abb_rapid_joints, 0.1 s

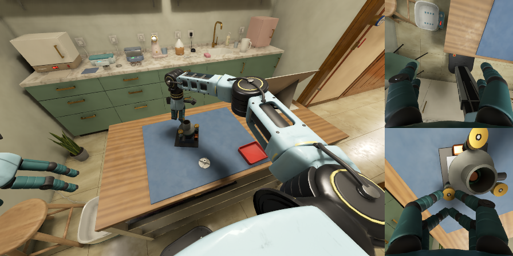R joints 92 26 -102 54 -82 82 63, 612 -220 117, 0 0 -100, -81 59 0, 17, tips 19 -16 131, 19 17 131, -19 5 127, -19 -6 127. L joints 130 63 -103 126 -63 98 -27, 352 213 296, 0 0 -100, 0 -100 0, 112, tips 19 66 131, 19 -66 131, -19 -66 131, -19 66 131. Torso joints 745. Base. Head -28 47. Camera 125 -38 585, 60 -33 -73, -47 -88 0
T_ROB_R: MoveAbsJ [92.1,26.5,-101.9,54.5,-82.0,82.1,63.5], vmax, fine, tool0;
T_ROB_R: g_MoveTo 17.1;
T_ROB_R: Set_thumb [18.7,-16.2,130.7];
T_ROB_R: Set_index [18.6,17.0,130.7];
T_ROB_R: Set_middle [-18.6,5.5,126.9];
T_ROB_R: Set_ring [-18.6,-5.6,126.9];
T_ROB_L: MoveAbsJ [129.9,63.0,-103.4,126.0,-62.6,97.7,-27.2], vmax, fine, tool0;
T_ROB_L: g_MoveTo 111.7;
T_ROB_L: Set_thumb [18.6,66.1,131.0];
T_ROB_L: Set_index [18.6,-66.1,131.1];
T_ROB_L: Set_middle [-18.6,-66.1,131.1];
T_ROB_L: Set_ring [-18.6,66.1,131.0];
Set_torso [744.6];
Set_base [0.0,0.0,0.0];
Set_head [-28.3,46.5];

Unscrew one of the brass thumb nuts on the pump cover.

T_ROB_R: MoveAbsJ [92.2,26.5,-101.9,54.5,-82.0,82.2,65.0], vmax, fine, tool0;
T_ROB_R: g_MoveTo 2.4;
T_ROB_R: Set_thumb [18.7,-11.7,129.2];
T_ROB_R: Set_index [18.6,11.5,128.2];
T_ROB_R: Set_middle [-18.6,1.9,125.4];
T_ROB_R: Set_ring [-18.6,-3.1,125.4];
Set_base [0.0,-0.1,0.0];
Set_head [-28.2,46.5];
